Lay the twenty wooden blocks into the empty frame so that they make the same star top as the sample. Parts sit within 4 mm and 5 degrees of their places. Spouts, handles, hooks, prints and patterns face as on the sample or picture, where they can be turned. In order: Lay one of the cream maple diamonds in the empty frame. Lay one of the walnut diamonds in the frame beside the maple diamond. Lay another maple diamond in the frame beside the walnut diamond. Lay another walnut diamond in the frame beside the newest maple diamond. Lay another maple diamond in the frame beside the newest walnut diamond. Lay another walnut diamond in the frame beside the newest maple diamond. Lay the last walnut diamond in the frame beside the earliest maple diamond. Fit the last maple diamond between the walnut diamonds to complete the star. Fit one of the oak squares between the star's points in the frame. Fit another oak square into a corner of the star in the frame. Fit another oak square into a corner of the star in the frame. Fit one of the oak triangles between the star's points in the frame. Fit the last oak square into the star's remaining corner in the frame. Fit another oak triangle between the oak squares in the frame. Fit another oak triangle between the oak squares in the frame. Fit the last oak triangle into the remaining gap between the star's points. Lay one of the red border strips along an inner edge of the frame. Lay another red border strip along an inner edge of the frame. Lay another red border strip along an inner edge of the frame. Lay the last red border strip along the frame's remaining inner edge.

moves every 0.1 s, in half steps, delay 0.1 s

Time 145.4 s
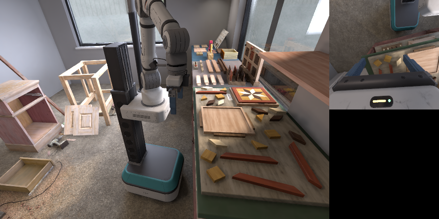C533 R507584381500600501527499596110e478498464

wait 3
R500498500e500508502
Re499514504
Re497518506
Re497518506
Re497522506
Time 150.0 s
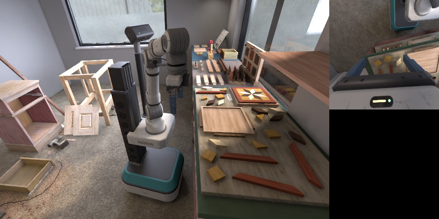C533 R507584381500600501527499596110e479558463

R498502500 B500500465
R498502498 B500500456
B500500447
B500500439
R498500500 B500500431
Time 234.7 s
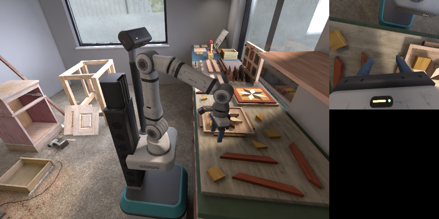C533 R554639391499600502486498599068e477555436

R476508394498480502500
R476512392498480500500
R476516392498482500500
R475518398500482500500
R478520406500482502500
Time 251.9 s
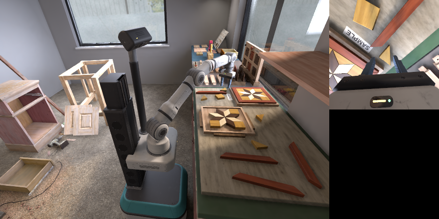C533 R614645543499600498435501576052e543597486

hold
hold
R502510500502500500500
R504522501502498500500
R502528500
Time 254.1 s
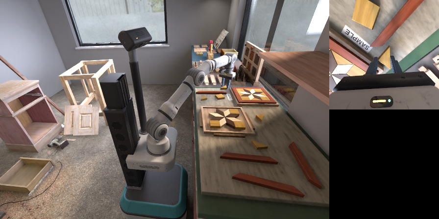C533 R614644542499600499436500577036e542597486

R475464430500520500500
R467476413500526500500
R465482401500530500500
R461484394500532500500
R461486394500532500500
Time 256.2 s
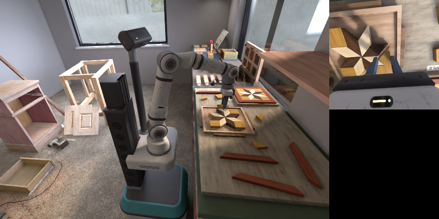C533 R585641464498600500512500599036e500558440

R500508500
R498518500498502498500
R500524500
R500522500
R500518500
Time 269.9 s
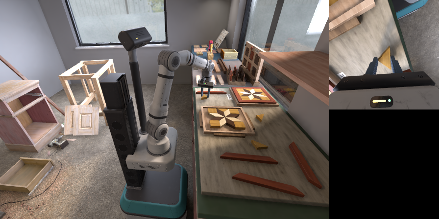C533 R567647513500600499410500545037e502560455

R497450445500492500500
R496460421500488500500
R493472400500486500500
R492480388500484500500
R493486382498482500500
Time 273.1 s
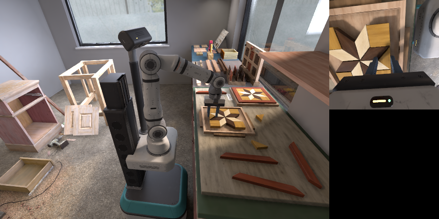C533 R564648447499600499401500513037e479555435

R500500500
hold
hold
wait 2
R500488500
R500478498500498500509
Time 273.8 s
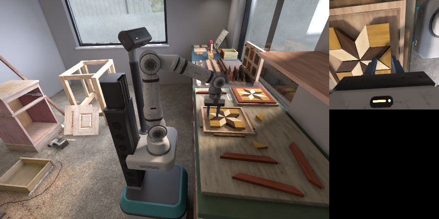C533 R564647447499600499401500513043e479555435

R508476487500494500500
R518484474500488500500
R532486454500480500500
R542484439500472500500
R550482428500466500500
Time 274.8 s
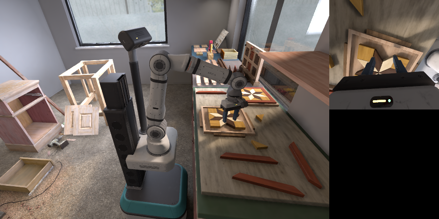C533 R582639421500600500404499471052e492556433

R555504420500462498500
R553508420498462500500
R555512420498462500500
R555514422498462500500
R550516424500464500500
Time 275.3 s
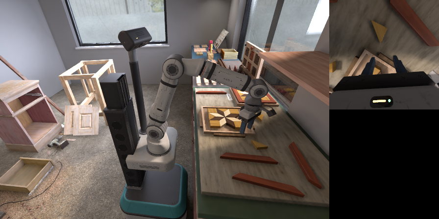C533 R596641401500600500419500441052e507560427

R545518431500468500500
R535516446500474498500
R525510463498482498500
R513504479498490500500
hold
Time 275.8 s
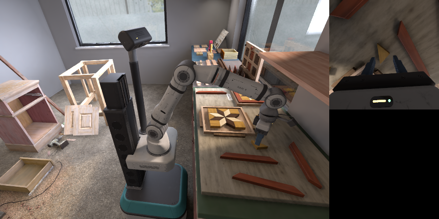C533 R605644387500600500435500424052e520565419

hold
R500500502
hold
R500508500
R500520500
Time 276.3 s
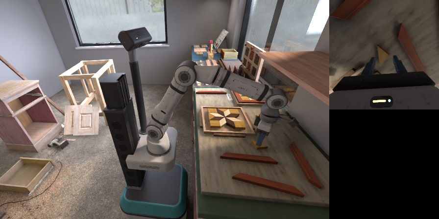C533 R606644387500600500436500423052e521566419

R502528500
R502528502500500498500
R500522502
R498514500
R500506498
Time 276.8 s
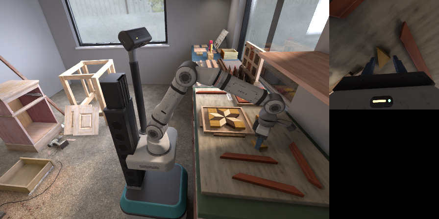C533 R606650387501600500436500423052e522566419

R500502500
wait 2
R500500500500500500460
R500500500500500500460
R500500500500500500460
R500500500500500500460
R500500500500500500460
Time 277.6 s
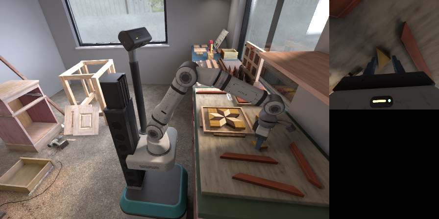C533 R606651387501600500436500424041e522566419

hold
R500488500
R498466500
R499450510500506500500
R498448528500516500500
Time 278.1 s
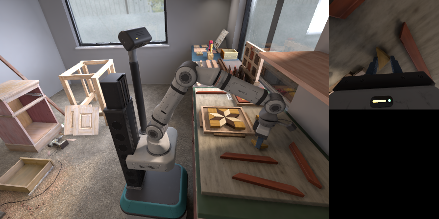C533 R606649387500600500436500424036e521566419

R497462554500528500500
R494478580500542500500
R493492602500552500500
R493500614502558500500
R493500618502562500500
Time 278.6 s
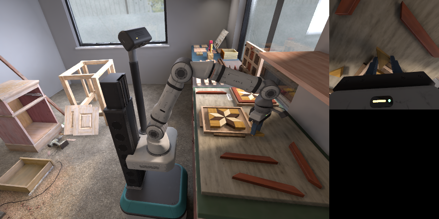C533 R605641402501600499417500444036e516563425

R492498620502564500500
R493498618500562500500
R492500610500558500500
R492500592502548500500
R495500570502538500500
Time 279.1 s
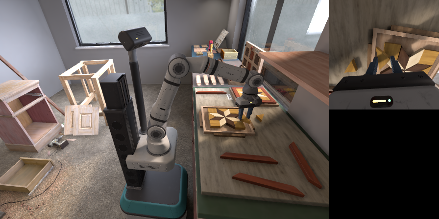C533 R603640431500600498400500494036e512561434

R499500542502524500500
R499500520
hold
R500500500500500500500
hold
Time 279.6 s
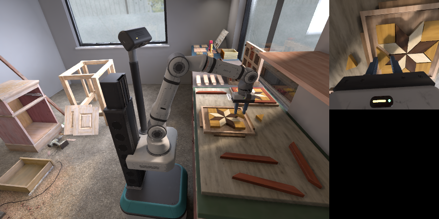C533 R602641442500600499401500512036e512561437

hold
R500508498
R500518498
R500524498
R498522500
R498518500
R498516502
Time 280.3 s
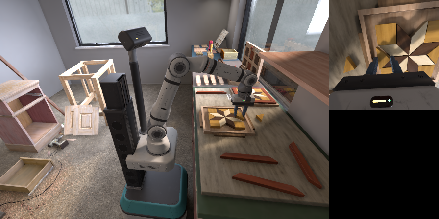C533 R602645441500600499401500512036e513561437

R497512504
R497508504
hold
hold
hold
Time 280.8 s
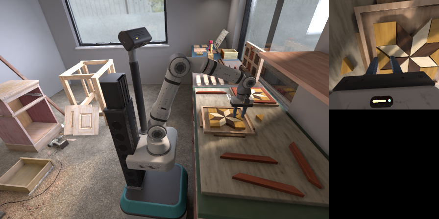C533 R601648442500600499401500512036e513561437

R500498500500500502510
R500498500500500502507
R500500500
hold
hold
hold
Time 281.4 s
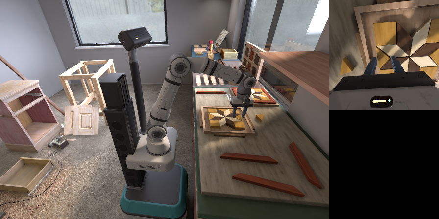C533 R601647442499600499401499512043e513561437

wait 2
R500488500
R502478500500502500509
R516476502500506498500
R534482504500514500500
R556484505500522500500
R574486508500530500500
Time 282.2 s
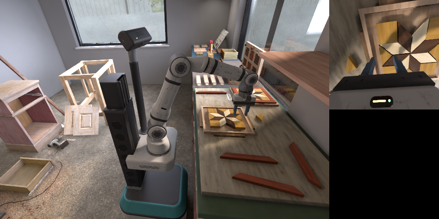C533 R604643442499600499401500517052e515562437

R588490509500536500500
R595498512500540500500
R593508512500538500500
R585514511500534498500
R568516507500528498500
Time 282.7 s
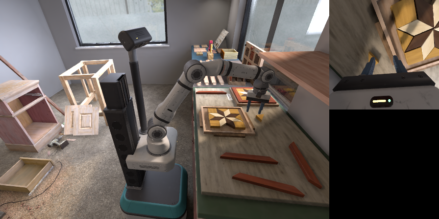C533 R626642445498600499411499546052e535572439

R548512504500520498500
R524506503500510500500
hold
hold
R500498500500500498500
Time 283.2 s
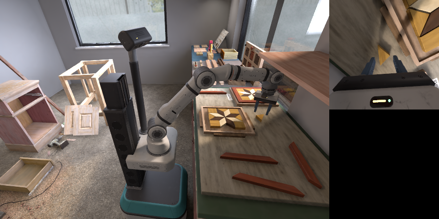C533 R636644446498600499419499558052e545580440

hold
hold
R498512500
R498526500500502500500
R500532500
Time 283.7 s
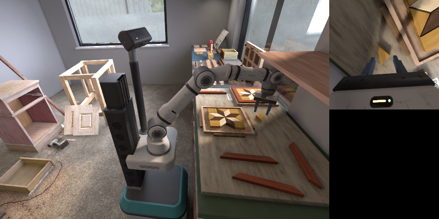C533 R636645446499600499419500558052e544580440

R500526500
R500518500
R500510500
hold
hold
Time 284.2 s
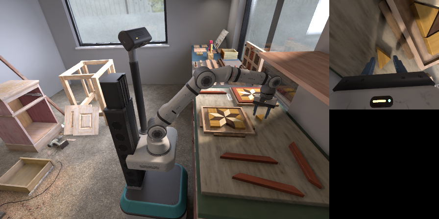C533 R636651446499600499419500559052e545580440

hold
R500500500500500500460
R500500500500500500460
R500500500500500500460
R500498500500500500460
R498498500500500500460
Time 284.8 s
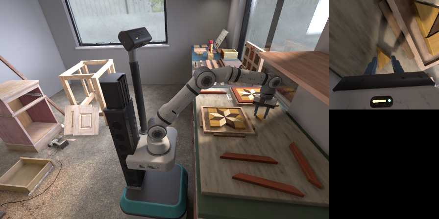C533 R636651446499600499419500559038e545580440

hold
R500488500
R500466500
R490452497500504500500
R475452491500512500500
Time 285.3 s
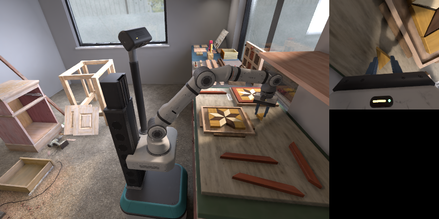C533 R636647446499600499419500559036e545580440

R454468482500524500500
R433482475500536500500
R413486468500546500500
R404482465500552500500
R400476463500554500500
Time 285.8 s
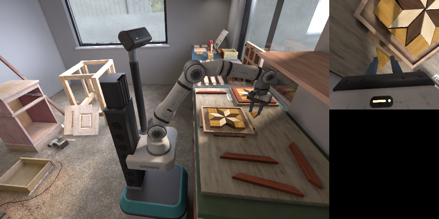C533 R621641440499600499439500579036e532570437

R398470462500556502500
R396478462500556502500
R398494462500556502500
R402510463500552500500
R408518466500550502500
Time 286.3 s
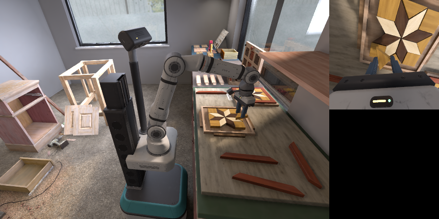C533 R596637431499600500483500599036e508559434

R421520472500542502500
R440516478500532502500
R464510485500520500500
R485504494
R496502499500502500500
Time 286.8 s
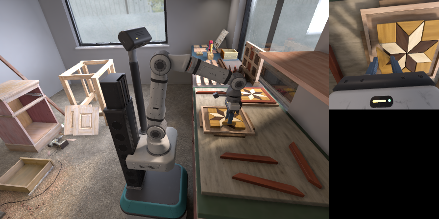C533 R580641425499600500512500599036e492556433

hold
hold
R500508500
R500518500
R500524500
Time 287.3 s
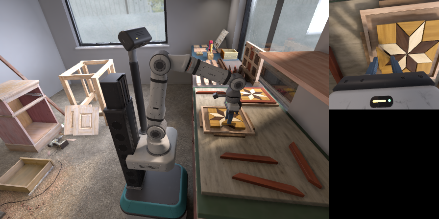C533 R580642425499600500512500599036e492556433

R500522502
R501518504
R501516504
R501512504
R500508502
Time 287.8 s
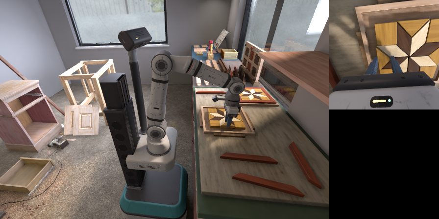C533 R580647426498600500512500599036e494556433

R500502502
hold
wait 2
R500500500500500500510
R500500500500500500507
hold
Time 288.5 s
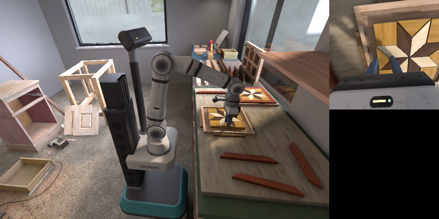C533 R580648426499600500512500599038e494556433

hold
hold
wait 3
R500488500
R498476498
R496474481
